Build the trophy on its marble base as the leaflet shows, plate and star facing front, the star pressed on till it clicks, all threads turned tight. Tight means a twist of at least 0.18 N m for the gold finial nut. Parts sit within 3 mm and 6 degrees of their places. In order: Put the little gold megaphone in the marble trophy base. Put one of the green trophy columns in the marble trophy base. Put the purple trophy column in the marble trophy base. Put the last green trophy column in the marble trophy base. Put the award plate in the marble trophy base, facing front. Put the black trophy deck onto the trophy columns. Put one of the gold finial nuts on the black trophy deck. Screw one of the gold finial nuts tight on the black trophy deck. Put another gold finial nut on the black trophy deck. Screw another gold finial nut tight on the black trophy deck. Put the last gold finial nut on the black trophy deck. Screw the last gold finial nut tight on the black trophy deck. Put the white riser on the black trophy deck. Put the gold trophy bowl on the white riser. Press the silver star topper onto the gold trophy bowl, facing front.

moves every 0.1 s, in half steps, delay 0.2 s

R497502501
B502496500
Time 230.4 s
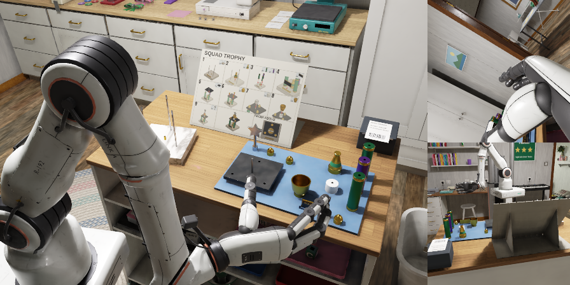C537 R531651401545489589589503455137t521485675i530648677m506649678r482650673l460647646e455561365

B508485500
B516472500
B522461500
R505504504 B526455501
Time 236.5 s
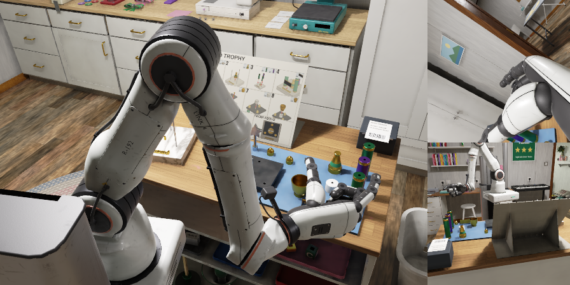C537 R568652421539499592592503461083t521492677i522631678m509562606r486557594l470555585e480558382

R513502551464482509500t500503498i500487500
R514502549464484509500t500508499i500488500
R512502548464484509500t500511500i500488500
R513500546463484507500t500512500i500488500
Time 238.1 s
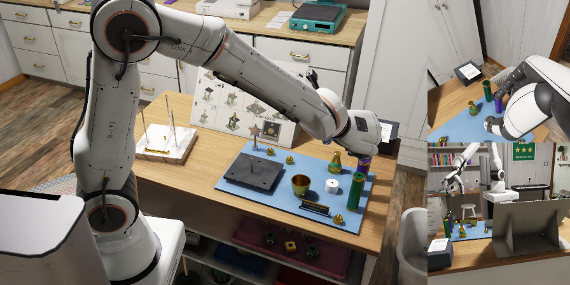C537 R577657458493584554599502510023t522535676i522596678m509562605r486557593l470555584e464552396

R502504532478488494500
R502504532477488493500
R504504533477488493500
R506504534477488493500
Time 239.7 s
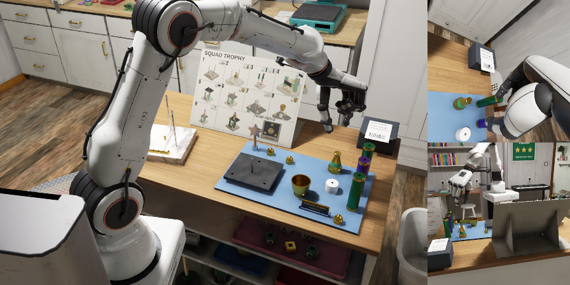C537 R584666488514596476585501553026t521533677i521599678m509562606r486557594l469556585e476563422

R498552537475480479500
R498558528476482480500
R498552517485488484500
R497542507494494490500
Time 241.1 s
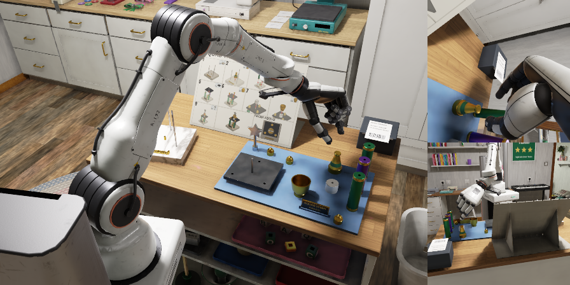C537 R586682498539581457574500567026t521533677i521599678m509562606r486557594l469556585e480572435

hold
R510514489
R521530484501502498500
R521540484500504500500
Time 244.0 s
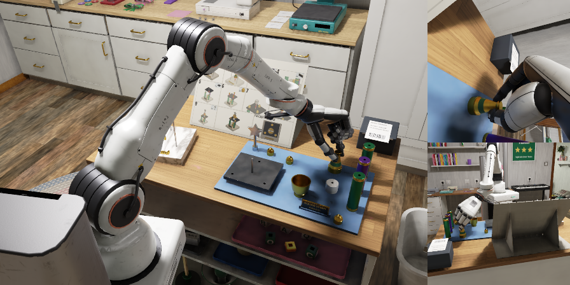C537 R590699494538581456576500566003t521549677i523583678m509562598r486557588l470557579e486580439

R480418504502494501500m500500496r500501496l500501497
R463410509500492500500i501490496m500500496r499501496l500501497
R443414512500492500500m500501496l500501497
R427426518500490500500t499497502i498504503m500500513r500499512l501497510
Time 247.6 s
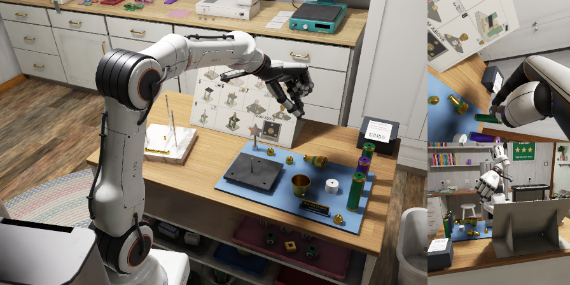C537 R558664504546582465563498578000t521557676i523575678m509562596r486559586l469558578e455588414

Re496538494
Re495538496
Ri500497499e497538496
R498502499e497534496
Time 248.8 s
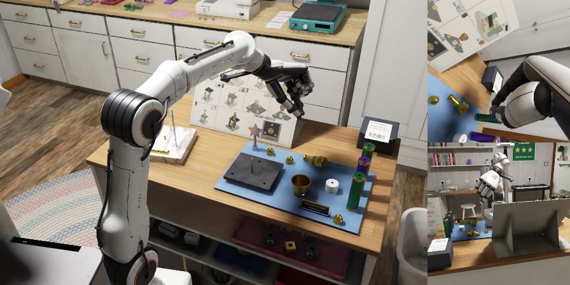C537 R558664504545582465563498578000t521557676i524575678m509562597r486559586l469558578e454605412

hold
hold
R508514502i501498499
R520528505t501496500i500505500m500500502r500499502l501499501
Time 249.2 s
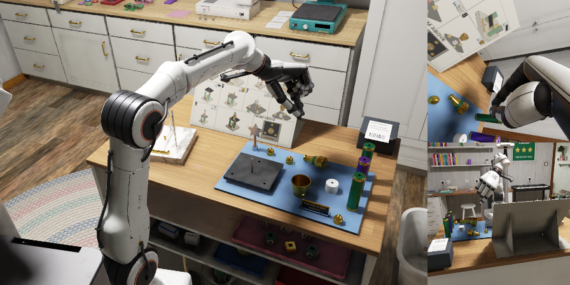C537 R558664504545582465563499578000t521557676i524575678m509562597r486559586l469558578e454606412

R530546508500502500500t500484501i498517501m500500506r500498504l501498504
R533558509500504500500t500477500i498522501m499500508r500499507l500498505
R531572508498504499500t500480500i498521500m500500503r500499506l500499505
R527578509499504497500m500500503r500500503
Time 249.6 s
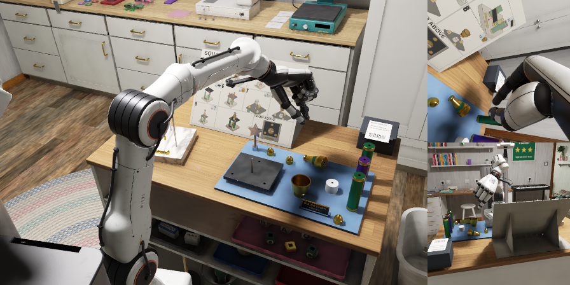C537 R564673505544582464564499577011t521544677i522589679m509562603r486557590l470556581e458608416

R520584505501504498500r500500501
R513584504501504498500
R507580503
R504570502498502499500
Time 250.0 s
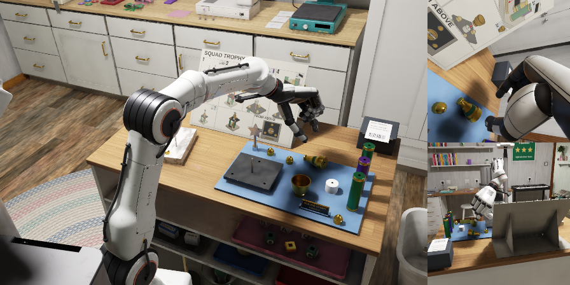C537 R569691507543582462567500574028t521533676i522601678m509562605r486557594l469555584e463612423

R500554500
R500538500
R498516499t500501500
hold
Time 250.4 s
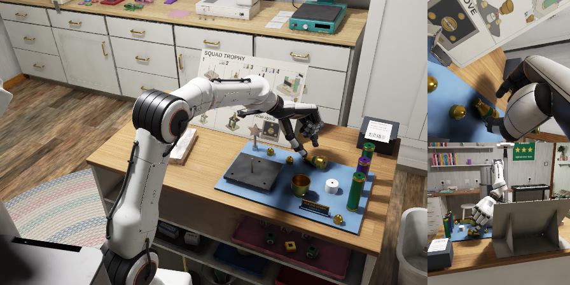C537 R570703507543581460568500574028t521532676i522601678m509562606r486557594l469555584e466614426

hold
hold
R497520501t500501500i500498500
R496536503502502501500t500503500i500496500
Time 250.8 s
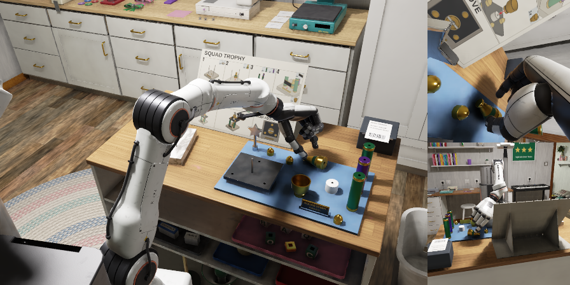C537 R570703507543581460568500574027t521533676i522601678m509562606r486557594l469555584e465614426

R497544501
R497536501t500503500i500496500
R498524499t500503500i500496500
R498508499i500496500
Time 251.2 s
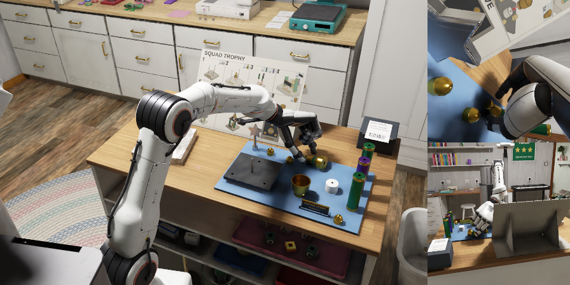C537 R570711507542582461568500573023t522536676i522597678m509562606r486557594l469555584e467616429

Rt500503501i499500500
Rt500504500
hold
Rt501506500
Rt501505500i500499500
hold
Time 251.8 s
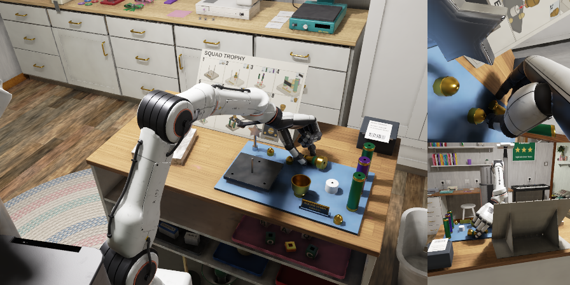C537 R570712508542582461568500573019t521540677i521597678m509562606r486557594l469555584e467616429

Rt501506500
hold
Rt501506500
Rt501507499
Rt501507499
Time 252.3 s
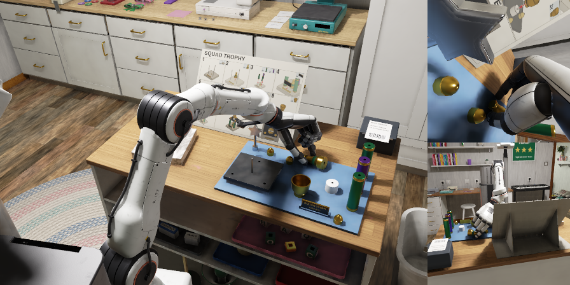C537 R570712507542582461568500573014t520544677i521596679m509562606r486557594l469555584e467616429

Rt501506499
Rt501505500
hold
Rt501504500
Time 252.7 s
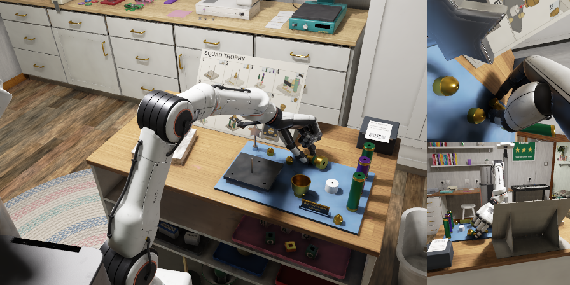C537 R570712507542582461568500573008t521550677i521596678m509562605r486557594l469555584e467616429

Rt501505500
R496494503t501506499
R493486505t501506499
R497478501t500505500
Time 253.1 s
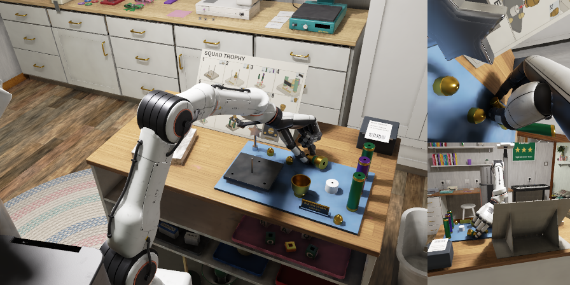C537 R570712507542582460568500573005t521553677i521596679m509562606r486557594l469555584e467616429

R505474494t500501499i500496499m500500498r500500499l501500499
R511472487t500499500m499500500r500500501l501500500
R514472485t500501500i500494500
R518472482m500500501r500500501l500500501
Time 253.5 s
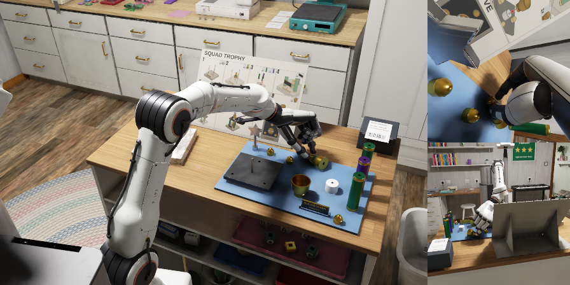C537 R570707507542582461568500573000t521559676i521594678m509562604r486557593l470555584e466615427

R522474477i500496500
R525480476i501494500
R525486476i501494500
R523490476i500495500
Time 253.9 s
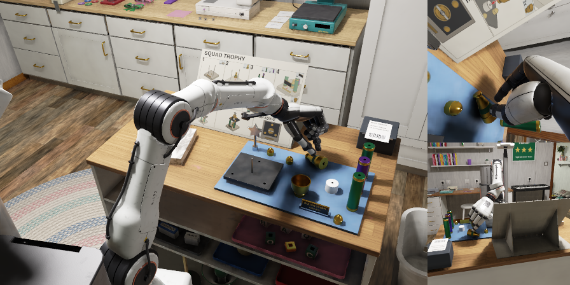C537 R575701503542582461568500573000t522559677i522590678m509562605r486557594l470555585e467614424

R518494480i500494500
R516498485i500494500
R509500491i501494500
R503500495i501494500
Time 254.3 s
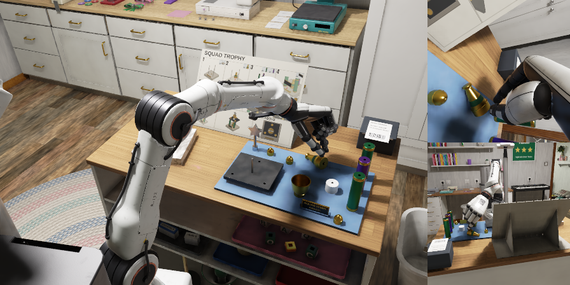C537 R580699498542582461568500573000t521559677i522582679m509562605r486557594l470555585e468613422

R499500497i501494500
Rt500503499i500496499m500500499r500500498l500500499
Ri500496498m500500497r500500497l501501497
Rt500502499i500498499l501500498
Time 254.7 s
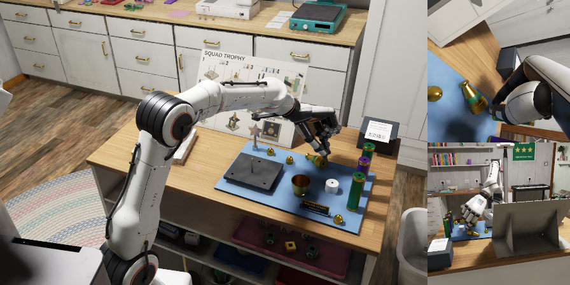C537 R581699498542582461568500573000t521558677i523577679m509562605r486557594l470555585e468613422

Rt500503499m500500499r500500499l501500500
Ri500501500m500500502r500500501
Ri500501500r500500502l500500502
Rt500503499
Ri500502500m500500501
hold
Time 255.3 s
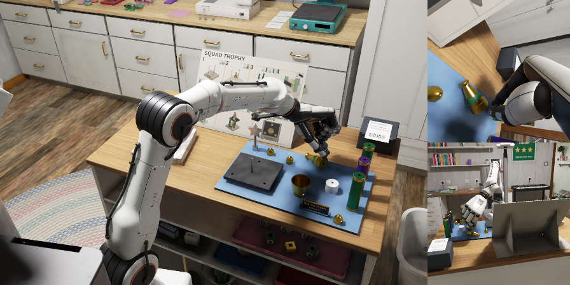C537 R581699498542582461568500573000t521555678i524573678m509562605r486557594l470556584e468613422

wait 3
Rt500503499
hold
Ri500503501
hold
Ri500503500
Rt500504499i500500499
Ri500499499m500500499r500500499l500500499
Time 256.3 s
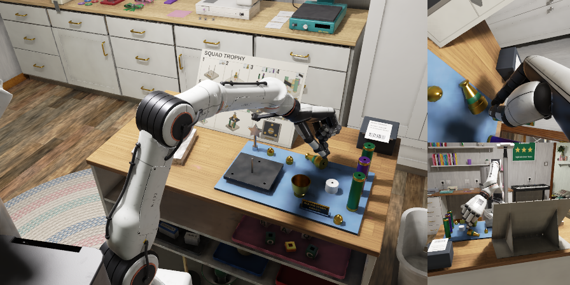C537 R581699498542582461568500573000t521556677i524575679m509562605r486557594l470556584e468613422

Rt500503499i500502500
Rt500503499
Rt500503499m500500501l501500501
Rr500500501
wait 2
Rt500503499i499503501
hold
Ri500503500
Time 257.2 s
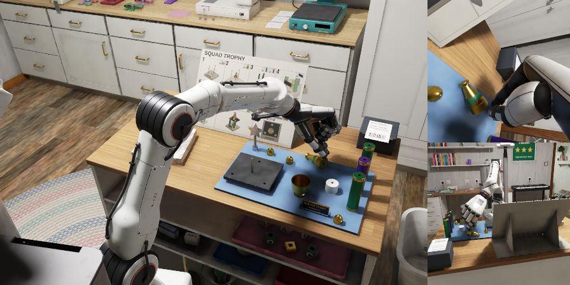C537 R581699498542582461568500573000t521555677i524572678m509562605r486557594l470556585e468613422

Rt500504499i500499499m500500499r500500499l500500499
Rm500500497r500500498l500500498
Rt500503499i500502500
Rt500503499m500500499
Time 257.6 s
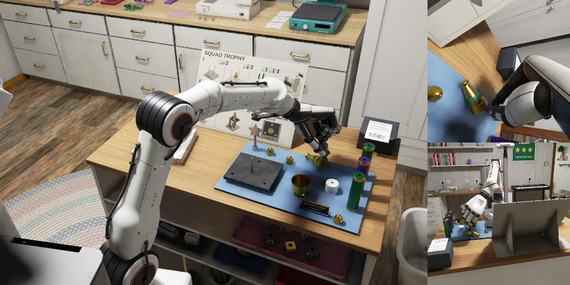C537 R581699498542582461568500573000t521556677i524573678m509562605r486557593l470556584e468613422

Rm500500501r500500501l500500501
Rt500503499m500500502
hold
Ri499503500
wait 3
Rt500503499i500504501
hold
hold
Ri500503500
Rt500503499i500502500m500500499r500500499l501500499
hold
Rt500503499
hold
hold
Ri499504501
hold
Rt500503499i500504500
Rt500504499i500502500m500500499r500501499l500500499
R497502501t500503499
R493502505501504498500t500495500i498511502l500501500
R489502513501508498500t500484500i498521501m500500502r500500502l500500502
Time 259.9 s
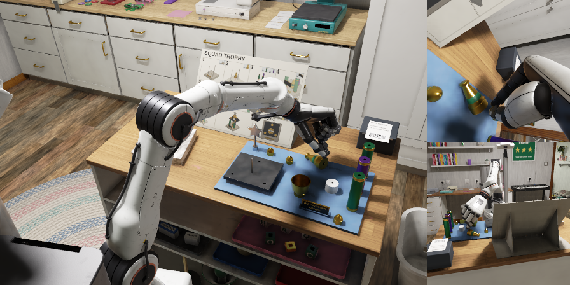C537 R581699498542582461568500573000t521555677i525572678m509562603r486557592l470556583e468613422

R488502516500508500500t500479500i497527501
R488504516500508500500t500484500i498519499m500500502r500499502
R488504516500508500500i499510499
R488504516500508500500t501499500
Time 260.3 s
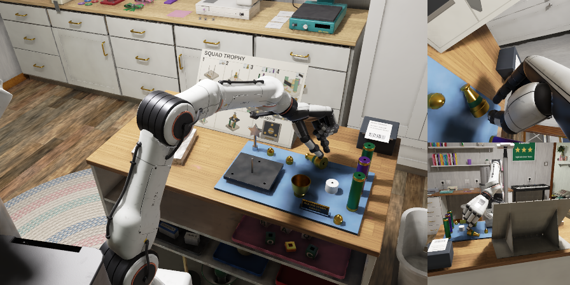C537 R578700501540582459573499569022t520536677i522596679m509562605r486557593l470556584e468615425

R486504515498510499500
R486504515498510499500
R485502517500508500500t500501500
R488504516500508500500
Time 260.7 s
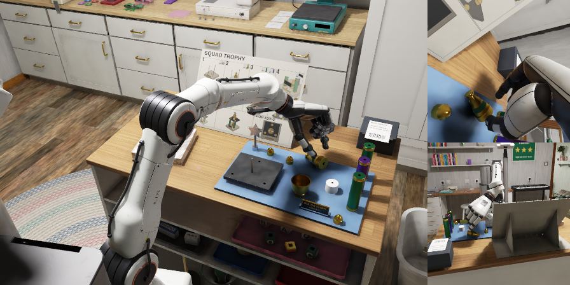C537 R576700504537582456577500564025t521535677i522599679m509562605r486557594l470556584e469617429

R489506514500508500500t500501500
R488508516500508500500
R489512514500508500500
R490518511500506500500
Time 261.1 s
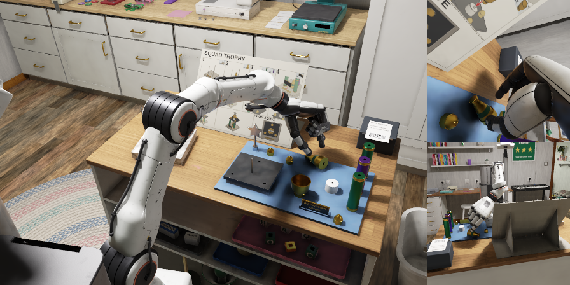C537 R574701507534582454580500559024t521536677i522599679m509562605r486557594l470556584e469619433

R494520504
R497520501
Rt500501500
hold
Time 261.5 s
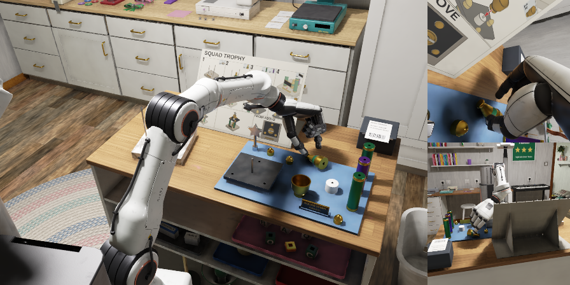C537 R572705509532582453583500556024t521536677i522599679m509562605r486557594l470556584e470621435

hold
hold
R498516499498502499500t500503500i500496500
R498530499t500504500i500495500
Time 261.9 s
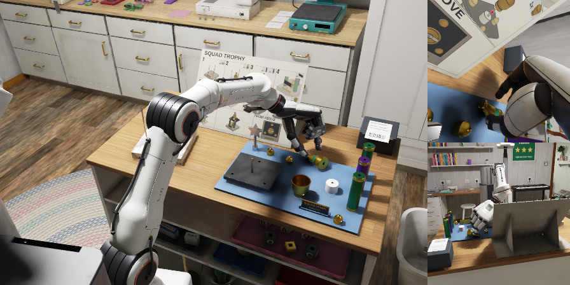C537 R572706509533582453583500557023t521537677i522599679m509562605r486557594l470556584e470621435

R496532500t500504500
R496520498t500504500i500495500
R498510499t500504500i500495500
R500504500i500495500
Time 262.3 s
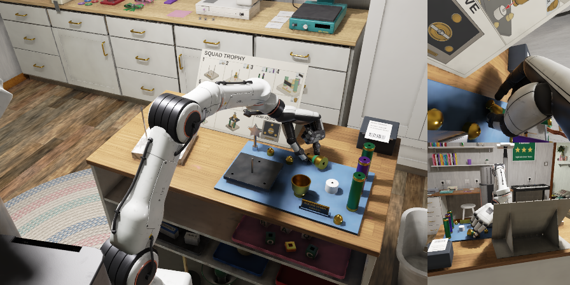C537 R572711509532581452583500556015t522542677i522593679m509562605r486557594l470556584e471623437

Rt500504500i500495500
Rt499504500i500495500
Rt500504500i501495500
Rt500504500i501495500
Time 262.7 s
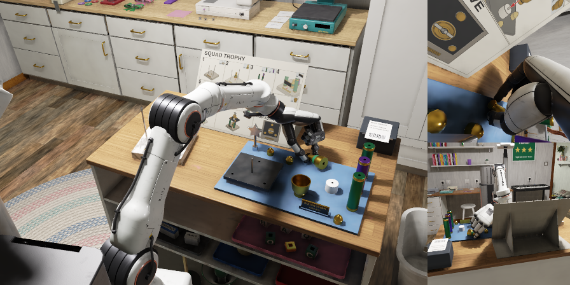C537 R572712509532581452583500556008t522546677i522588679m509562605r486557594l470556584e471623437

R496500498t500501500i501494500
R493494501t500504499i500493498m500500499r500500499
R491488505t501509497i501489496m500500495r500500496l501500496
R496480500t501508498i501493497
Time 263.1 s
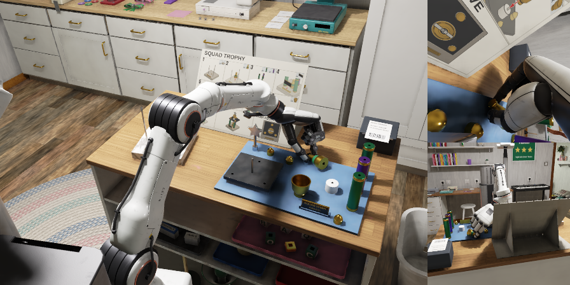C537 R572711510532581452583500556005t521547677i523583680m509562605r486557593l470556584e471623437

R502474492t500504499i500498499m500500495r500500496l501501496
R508470484t500503499m500500496r500500496l500501496
R512470479i500497499m500500496r499501497
R514474476l500501498
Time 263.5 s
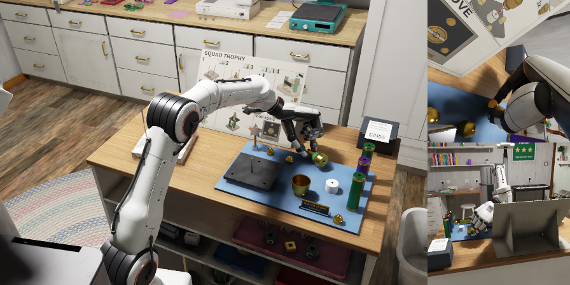C537 R572706508533581452583500556005t521547677i522584679m509562599r486557588l470556579e470621435

R516476472r499502499
R517480470
R517482468m500500501r500501500l501500501
R517490470r500500501
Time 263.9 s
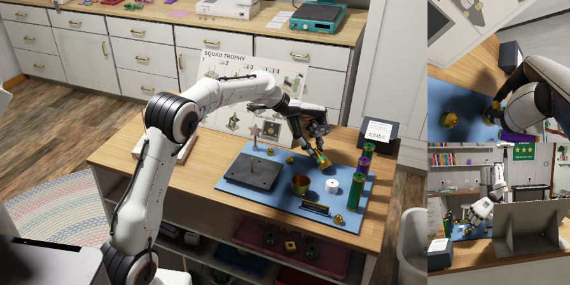C537 R576700503532581452583500556004t521548676i522583678m509562596r486558586l470557577e470619432

R515496474
R510500483m500500501r500500501l500499501
R506502487
Rm499500501
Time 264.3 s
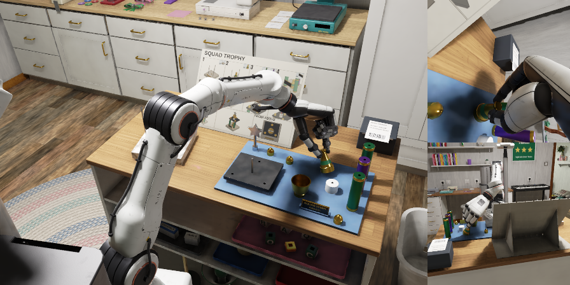C537 R579699498532582452583500556004t521548676i522583678m509562598r486558587l470557579e470617429

R499502497l501500501
Rm500500501r500500501
hold
hold
R502502492
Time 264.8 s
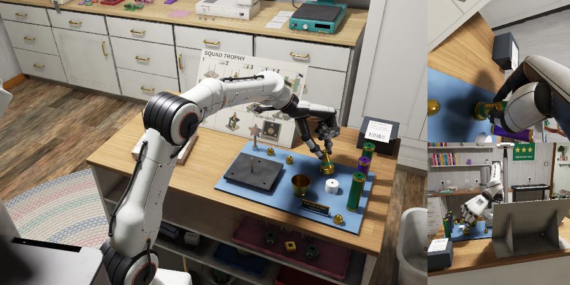C537 R580699497532581452583500556004t521548676i522583678m509562599r486558588l470557580e470617428

R506502483
R509504478
R509506478
R507506481
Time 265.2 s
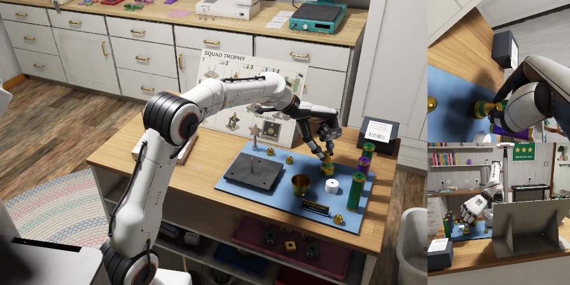C537 R581699494532581452583500556004t521548676i522583678m509562599r486558588l470557580e471616427

R505506485
hold
hold
R499504497500502500500
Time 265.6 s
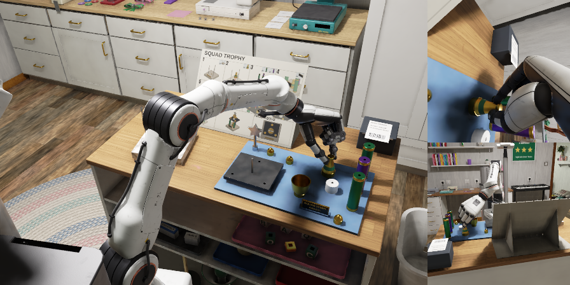C537 R583699491533581452583500556004t521548676i522583678m509562599r486558588l470557580e471616426

hold
Rt501502500i500498500
Rt500501500i500499500
Rt500499500i500501500
